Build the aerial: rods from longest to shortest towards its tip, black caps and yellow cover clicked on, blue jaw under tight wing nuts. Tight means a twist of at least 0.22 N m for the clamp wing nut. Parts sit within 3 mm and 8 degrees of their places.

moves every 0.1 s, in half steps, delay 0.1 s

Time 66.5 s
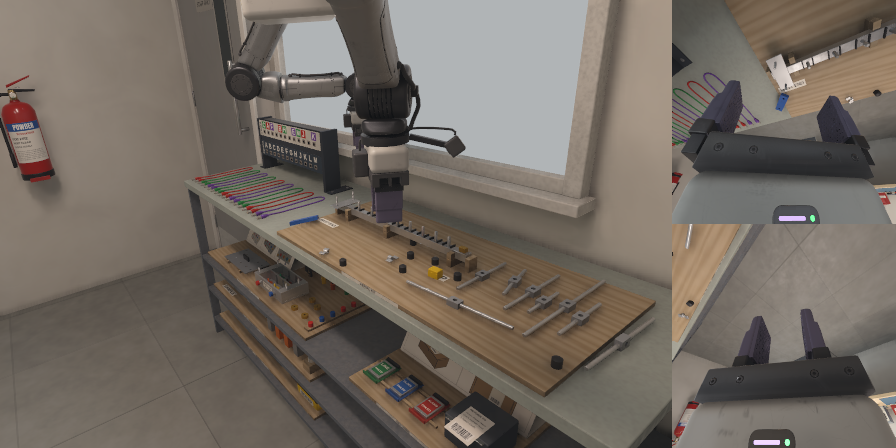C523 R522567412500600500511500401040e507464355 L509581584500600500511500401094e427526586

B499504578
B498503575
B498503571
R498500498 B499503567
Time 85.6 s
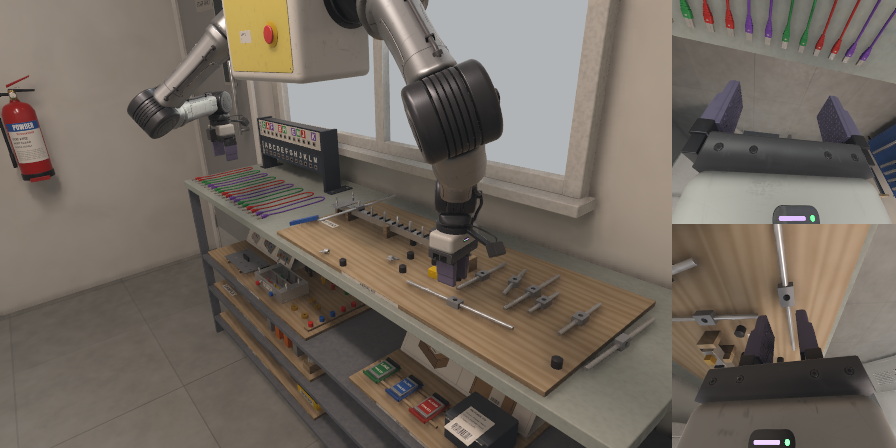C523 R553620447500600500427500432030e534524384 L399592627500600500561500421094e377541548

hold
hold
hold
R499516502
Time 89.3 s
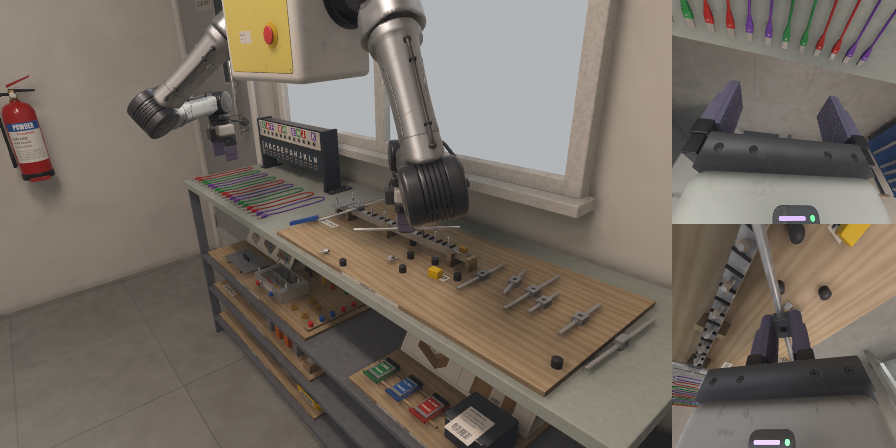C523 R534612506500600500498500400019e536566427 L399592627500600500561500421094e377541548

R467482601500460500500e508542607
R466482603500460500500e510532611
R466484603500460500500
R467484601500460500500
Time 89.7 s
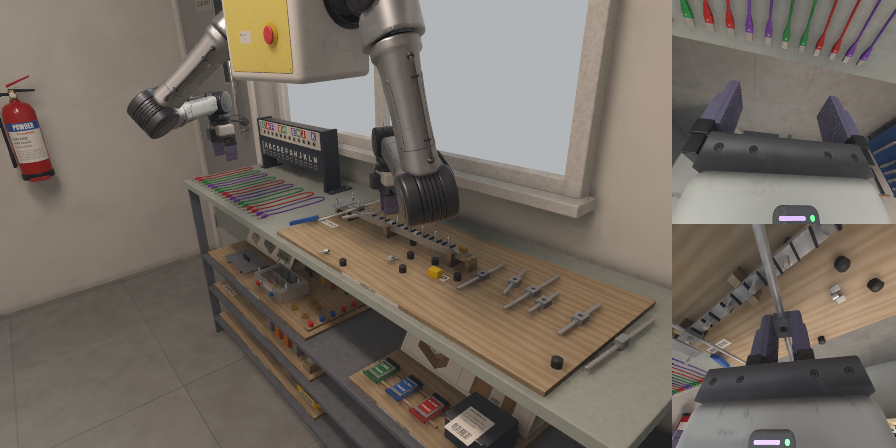C523 R527608528500600500529500404019e538573451 L399592627500600500561500421094e377541548

R467488598502462501500
R471502589502466501500
R477518576500472500500
R484530551500482500500
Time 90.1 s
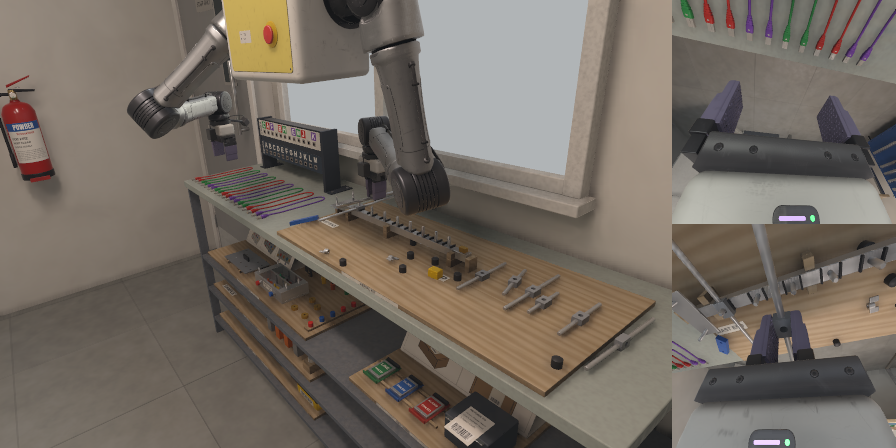C523 R520607548500600500553500415019e538575471 L399592627500600500561500421094e377541548

R490536525502490501500
R497524508
R500508500
R500500500500500500500
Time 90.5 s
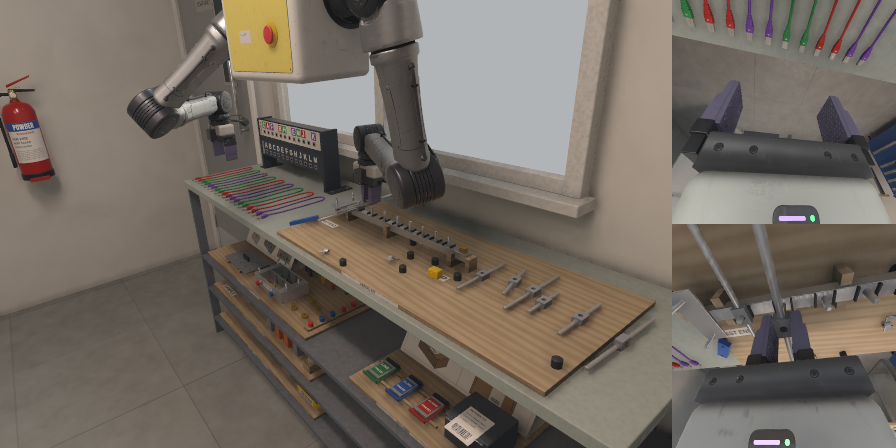C523 R519613553500600500559500419019e538575474 L399592627500600500561500421094e377541548

R500500500
hold
R500504500
R500508500
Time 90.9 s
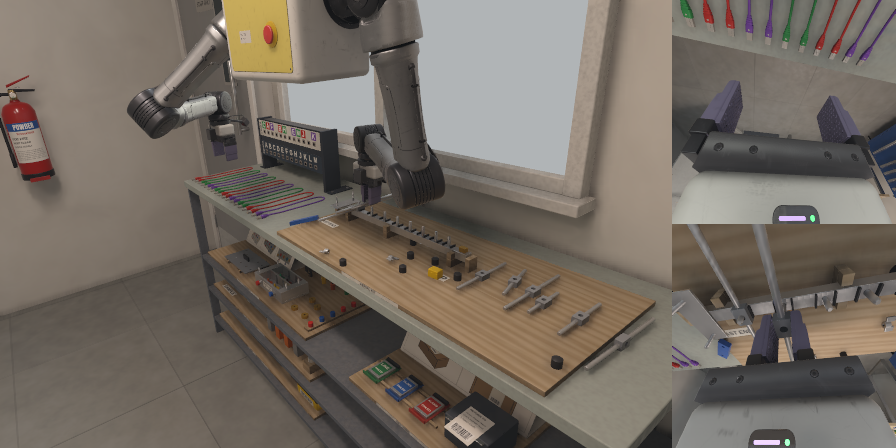C523 R519613553500600500559500419019e538575474 L399592627500600500561500421094e377541548

R500514500
R500516500
R500520500e506500499
R500522500
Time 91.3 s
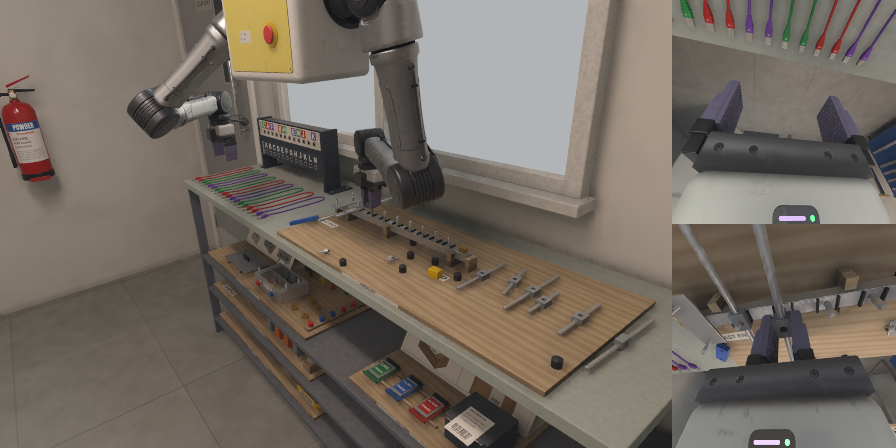C523 R518617553500600500559500419019e538575474 L399592627500600500561500421094e377541548

R500522500
R500520500
R500516500
R500508500500500500510
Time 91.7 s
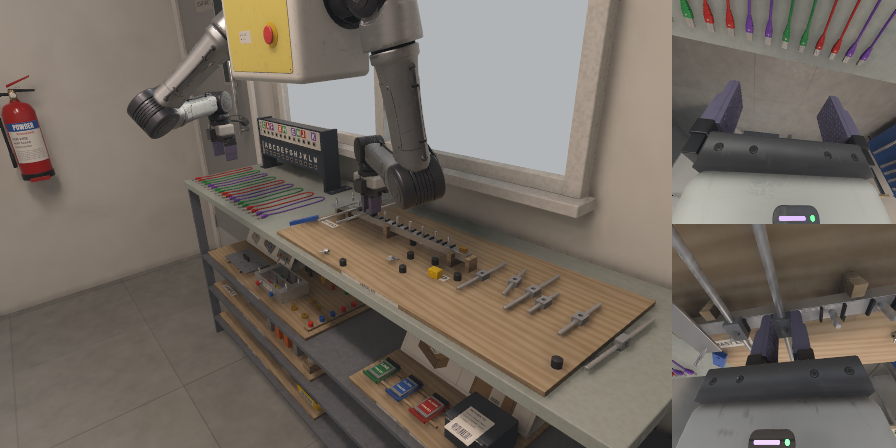C523 R519621553500600500559500419019e538575474 L399592627500600500561500421094e377541548

R500504500500500500507
hold
hold
hold
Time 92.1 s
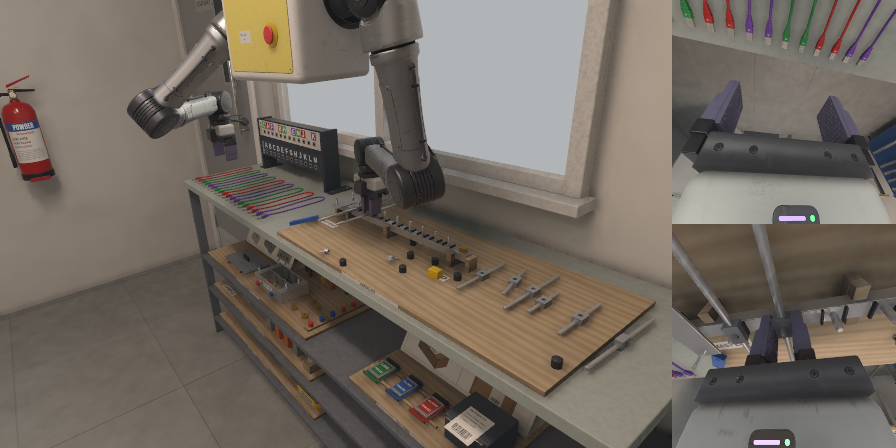C523 R518622553500600500559500419026e538575474 L399592627500600500561500421094e377541548

hold
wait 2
R501476498
R505450494500500500504
R515434481
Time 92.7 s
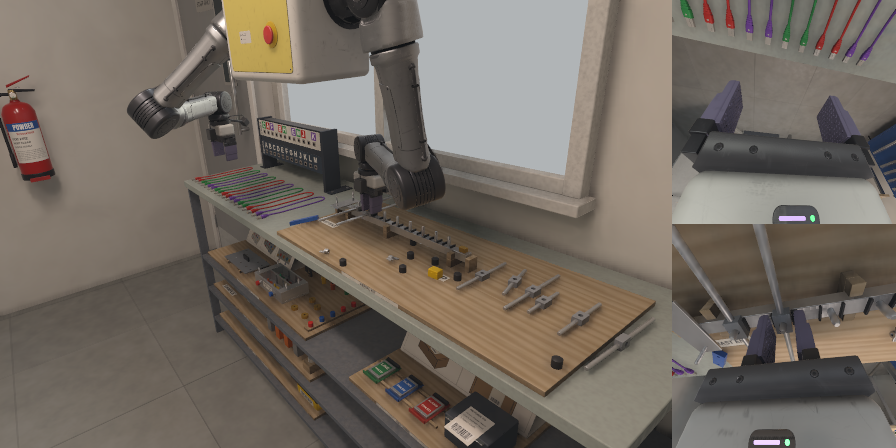C523 R519617553500600500559500419026e538575473 L399592627500600500561500421094e377541548

R527434462
R542450439
R554472423e546488424
R562492414500502500500e549480411
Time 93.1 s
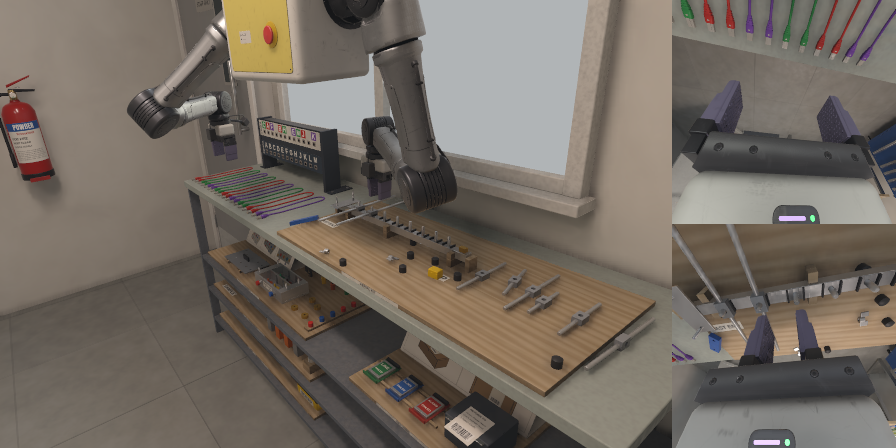C523 R527606541500600500559500419030e545573462 L399592627500600500561500421094e377541548

R563506412
R561512411
R560514413
R562514414498502499500
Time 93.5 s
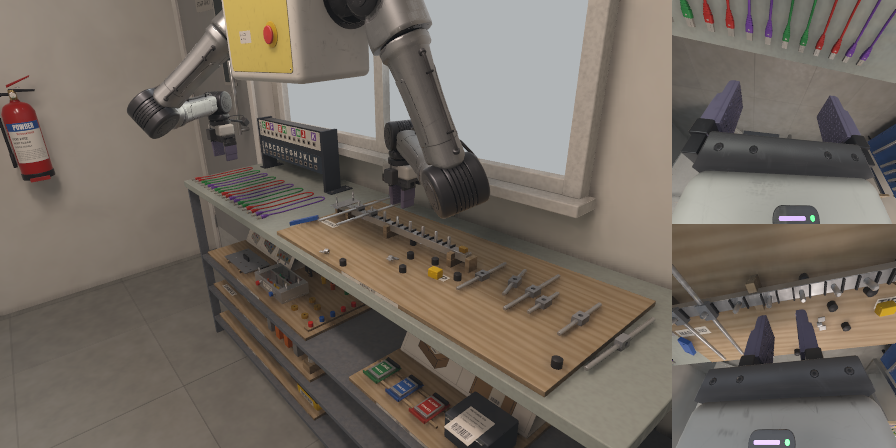C523 R540608522500600501558501419030e553567441 L399592627500600500561500421094e377541548

R562514414
R562512414e539442414
R562512414
R563512412500502500500
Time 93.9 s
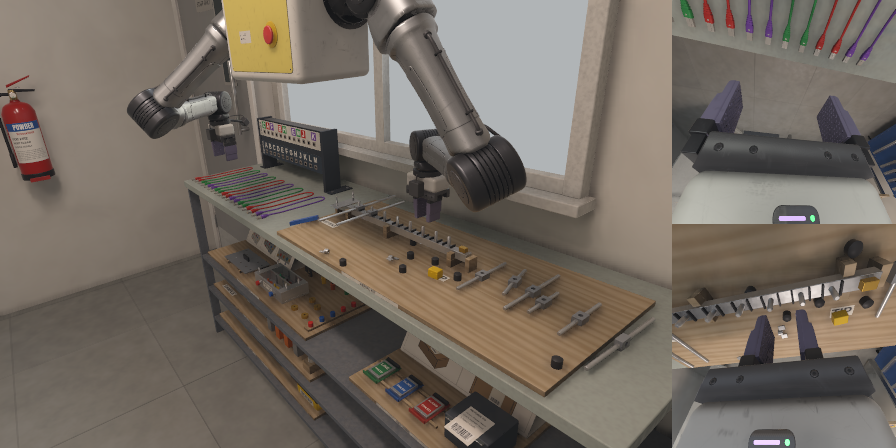C523 R554610503500600500558500418030e561555423 L399592627500600500561500421094e377541548

R560514413
R560514413
R562512414
R563512412
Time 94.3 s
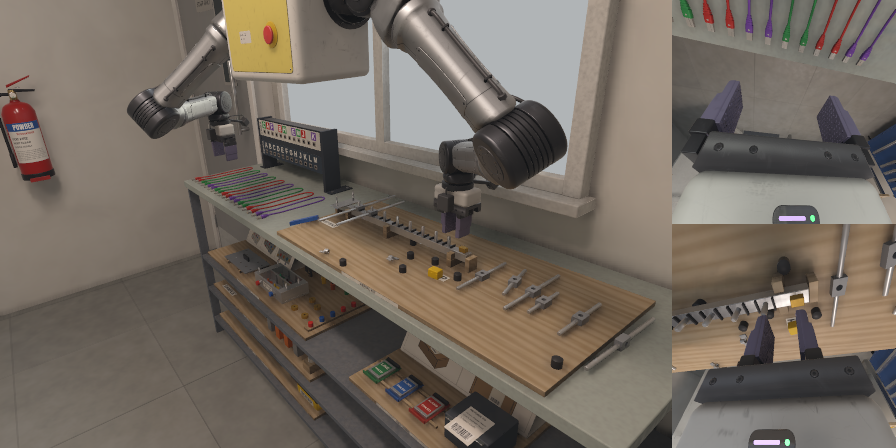C523 R567613484500600500557500418030e566539408 L399592627500600500561500421094e377541548

R561512411500502500500
R560512413
R561512415
R562512414
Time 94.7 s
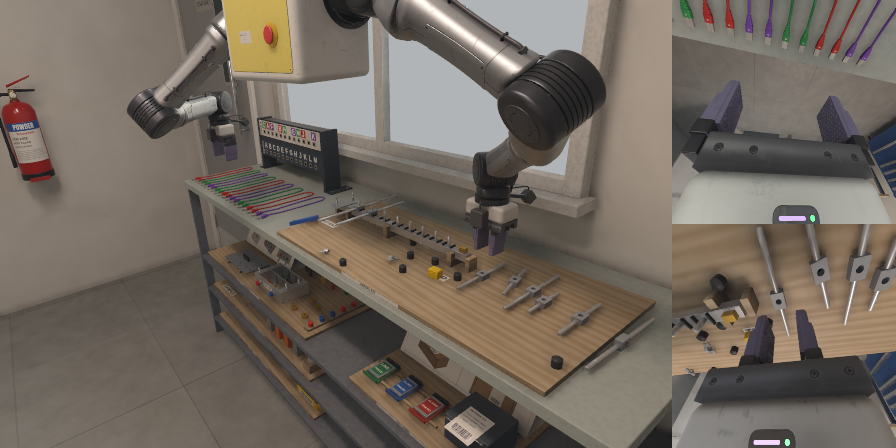C523 R580616465500600500556500417030e571523399 L399592627500600500561500421094e377541548

R562512414
R562512414500502500500
R562514414
R562512414
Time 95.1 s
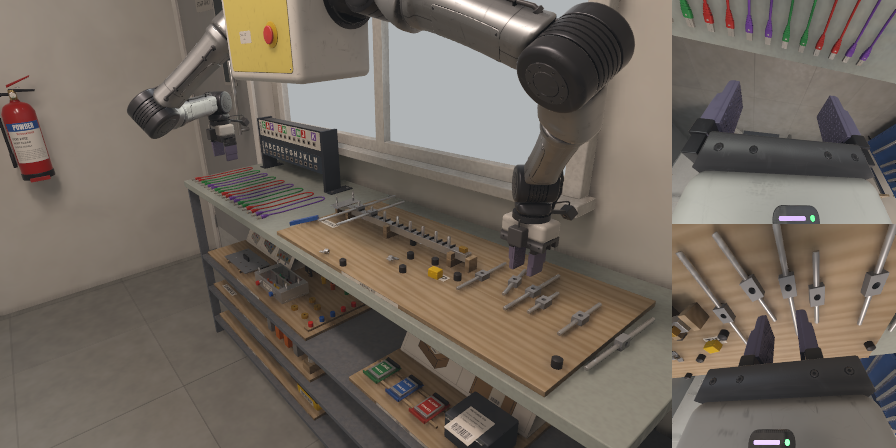C523 R594619447500600500556500417030e575511396 L399592627500600500561500421094e377541548

R560512413
R560512413
R559512414500502500500
R558512419
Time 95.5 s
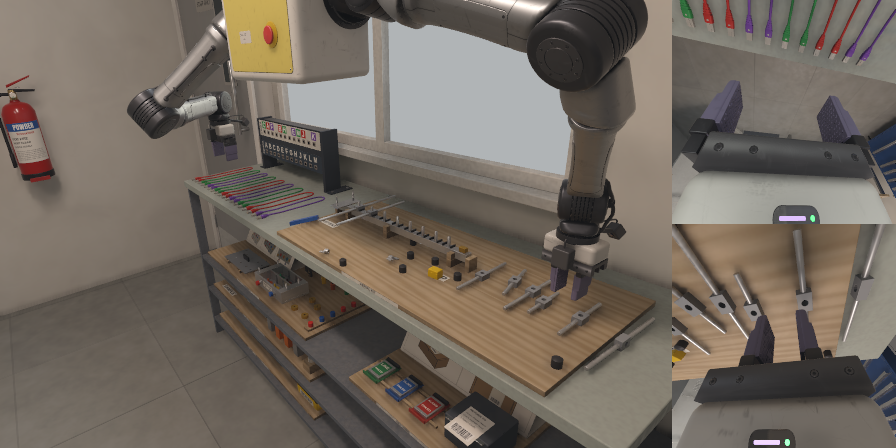C523 R607621428500600500555501417030e576506396 L399592627500600500561500421094e377541548

R554512423
R545510436
R538506448498500499500
R528504461
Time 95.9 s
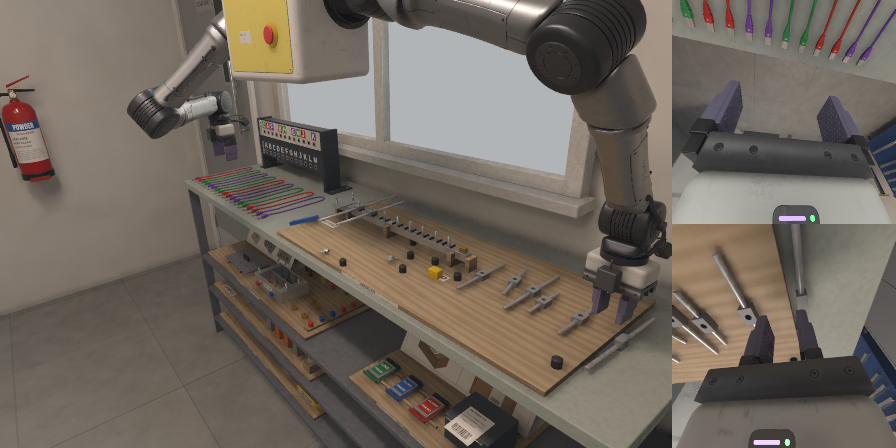C523 R617623413500600500555500416030e576508396 L399592627500600500561500421094e377541548

R518504473
R507504488
R502502497
hold
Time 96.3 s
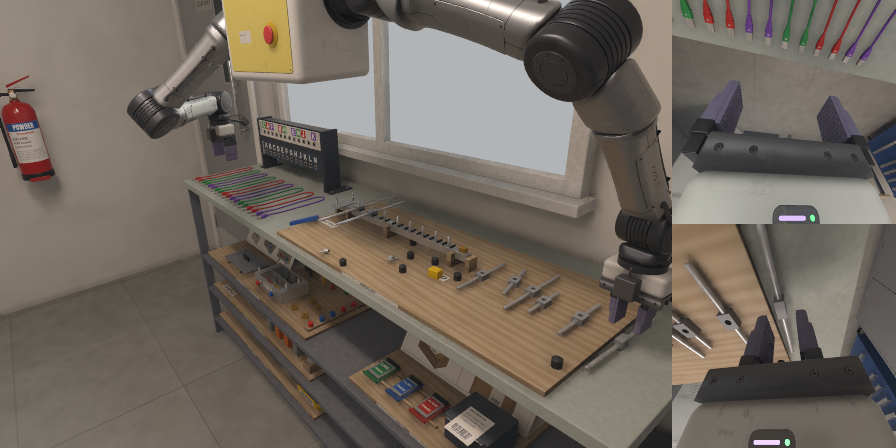C523 R619624410500600500555500416030e576510396 L399592627500600500561500421094e377541548

hold
R500520500
R499538502500498500500
R498544503500496500500
R500534500
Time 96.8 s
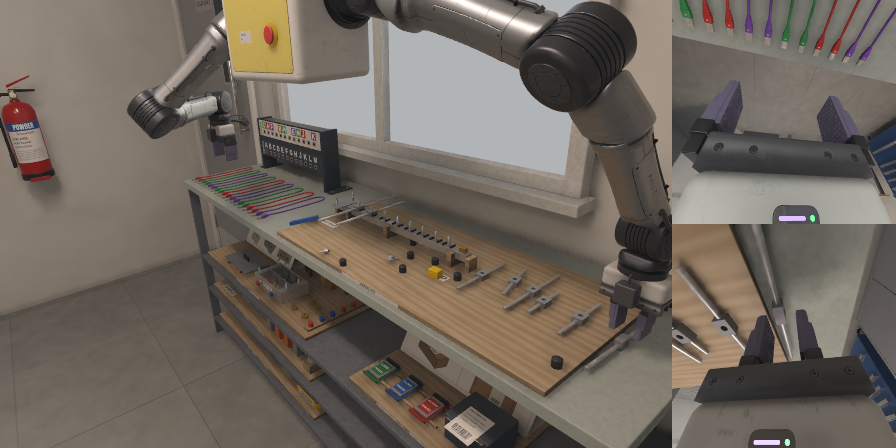C523 R619629410500600500556500417030e574517398 L399592627500600500561500421094e377541548

R504520495500498500500
R505504494
R506496492
R505492491
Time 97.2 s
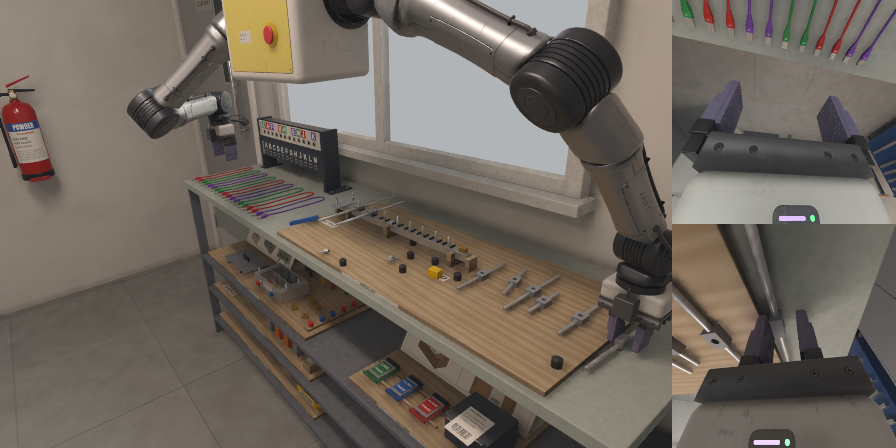C523 R620633409500600500557500418030e573520399 L399592627500600500561500421094e377541548

R506492489
R507494488
R511496486
R511496486
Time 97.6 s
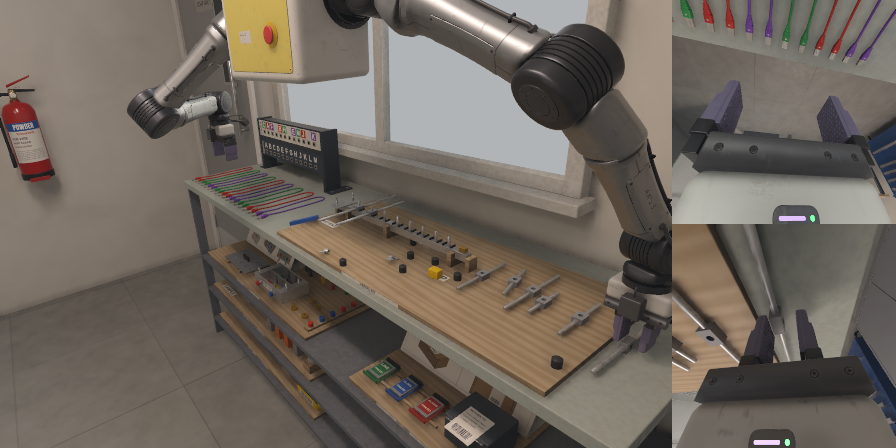C523 R621631407500600500557500418030e574519399 L399592627500600500561500421094e377541548

R507498491
hold
hold
hold
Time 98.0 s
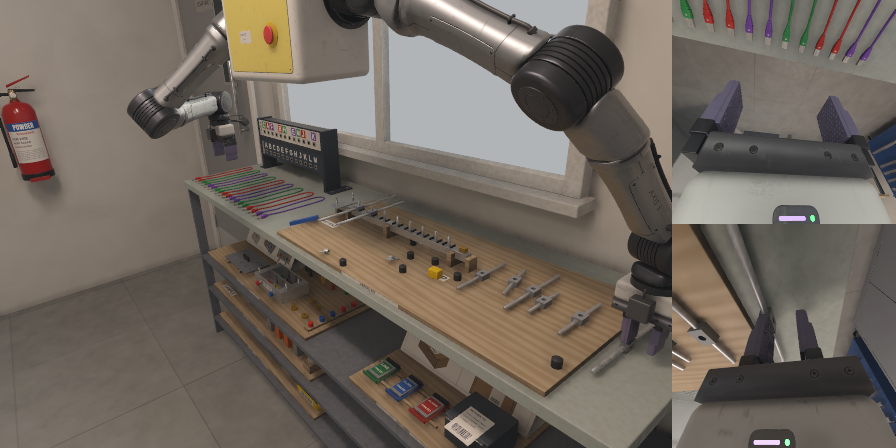C523 R623631405500600500557500418030e574519399 L399592627500600500561500421094e377541548

R494500508500500500496
R487498517
R487500520
R489502517
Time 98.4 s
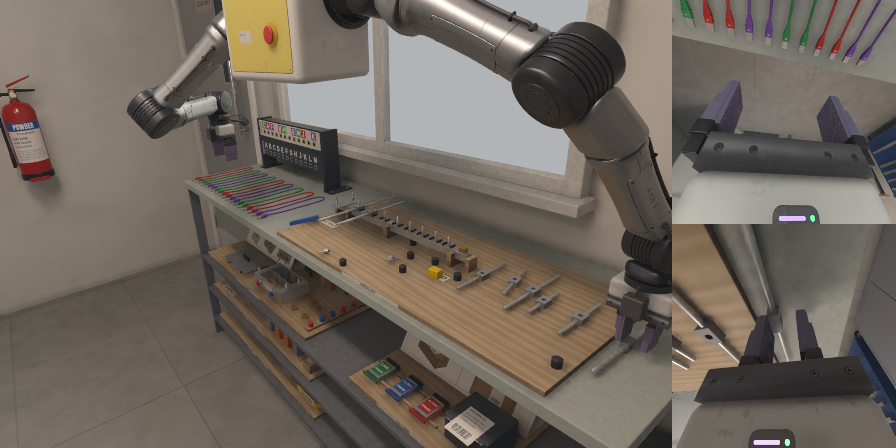C523 R621631408500600500557500418030e574518399 L399592627500600500561500421094e377541548

R493506509
R498510503
R500510500
R500508500
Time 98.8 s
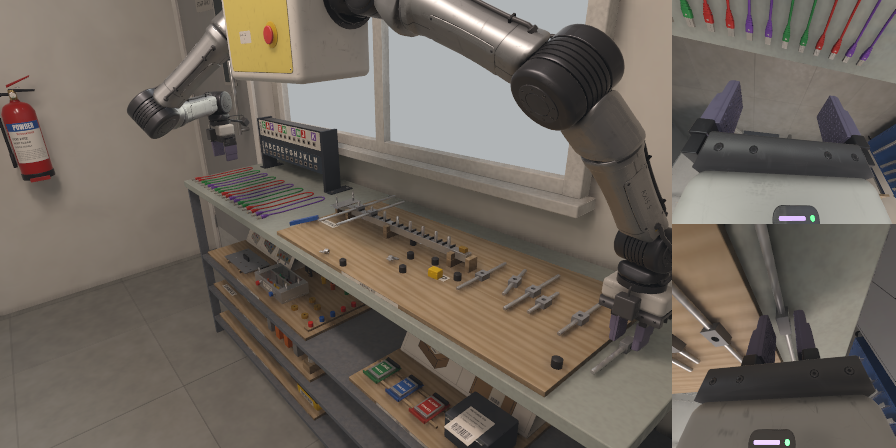C523 R620632409500600500557500418026e573520399 L399592627500600500561500421094e377541548

hold
R500502500
R501500498500500500474
R500500500
R500500500
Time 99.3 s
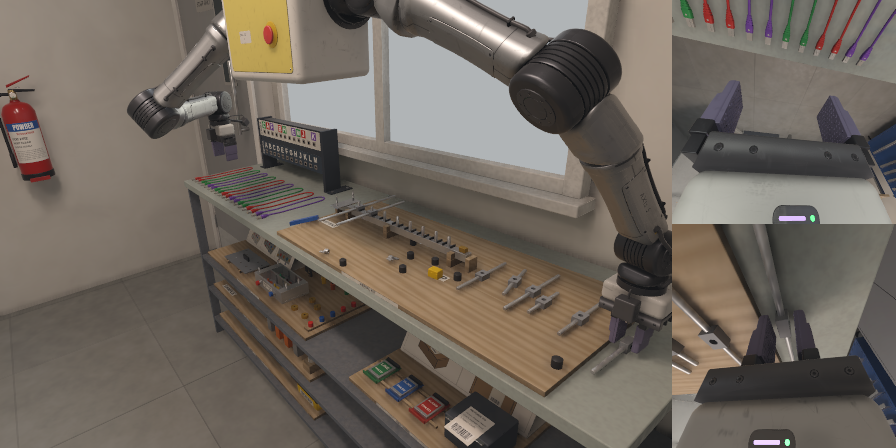C523 R620633409500600500557500418026e573520399 L399592627500600500561500421094e377541548

hold
hold
hold
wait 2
R492478501495500496500
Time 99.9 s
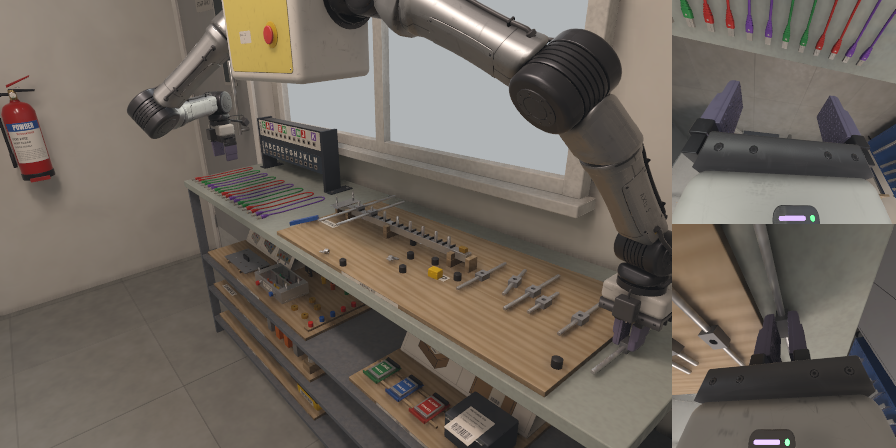C523 R620633409500600500557500418013e573520399 L399592627500600500561500421094e377541548

R479458501491500493500
R464458500483500489500
R452472503478500486500
R444480507478500483500
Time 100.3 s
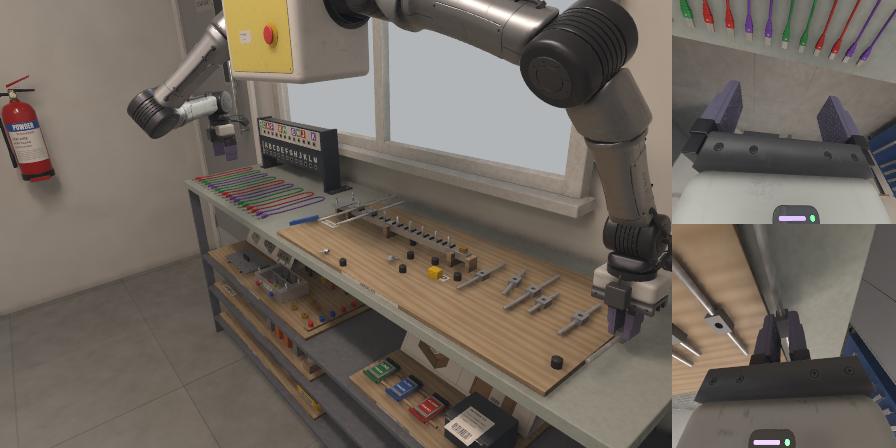C523 R614626409506599490556488418013e575508395 L399592627500600500561500421094e377541548

R435484505473500482500
R432488506469500478500
R428492508465500473500
R415494508460500469500
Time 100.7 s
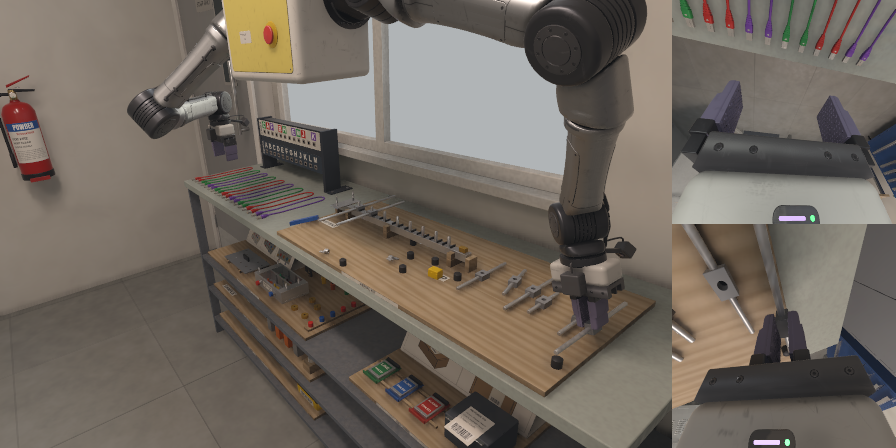C523 R600623410521593470553463424013e573507393 L399592627500600500561500421094e377541548

R404494509456500466500
R406498511457500467500e448582502
R416504511462500471500
R441516507472500478500
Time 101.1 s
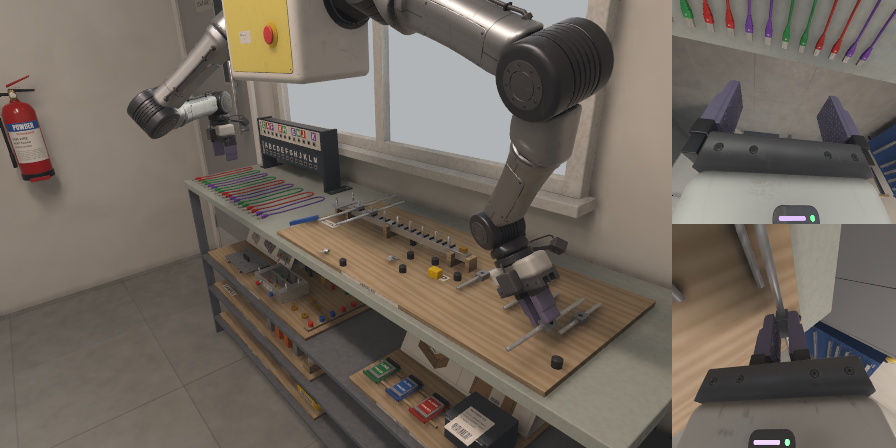C523 R580622413541573445541431440013e562522393 L399592627500600500561500421094e377541548

R460524502481500485500
R482516501
R494506501
hold
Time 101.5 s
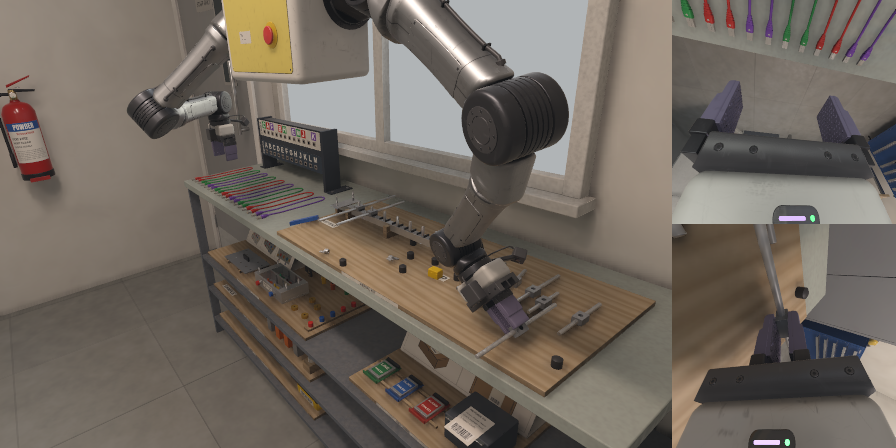C523 R573625414547562437534421448013e556530395 L398592627500600500561500421094e377541548

hold
R500510500
R500518500
R500518500
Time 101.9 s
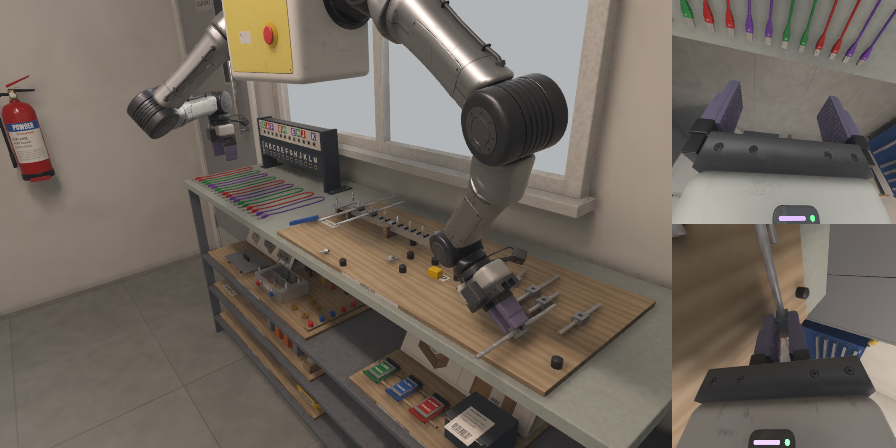C523 R573627413547562437534421448013e556532396 L399592627500600500561500421094e377541548

R500514500
R500508500
R498504499500500500510
R498502499498500499506
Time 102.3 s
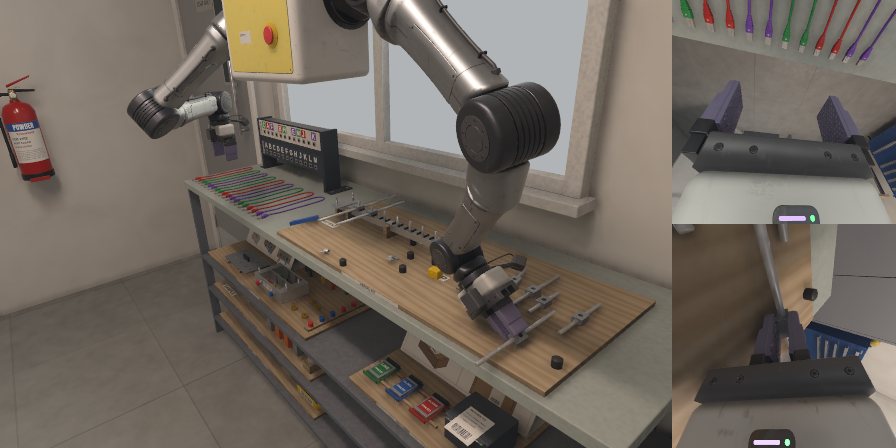C523 R573629413547562437534422448013e555533396 L399592627500600500561500421094e377541548

hold
hold
hold
R498500506502500501500
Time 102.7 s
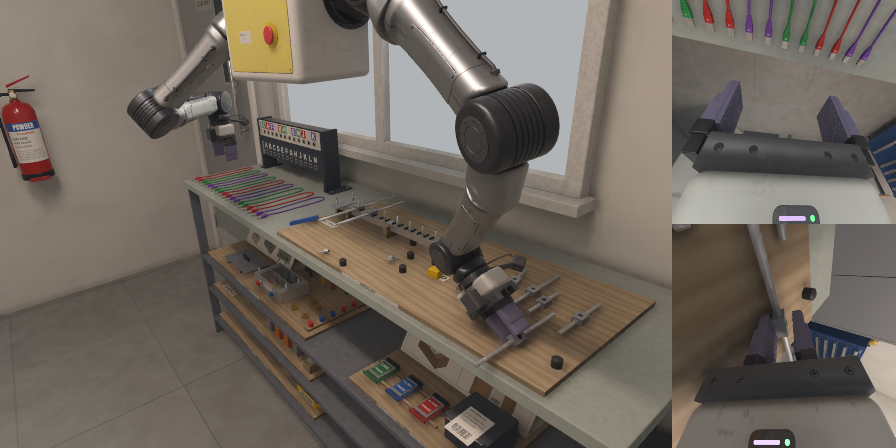C523 R573629413547561436534421449019e554534396 L399592627500600500561500421094e377541548

R495492509502500501503
R490486513
R488484516503500502511
R491486511516500512500
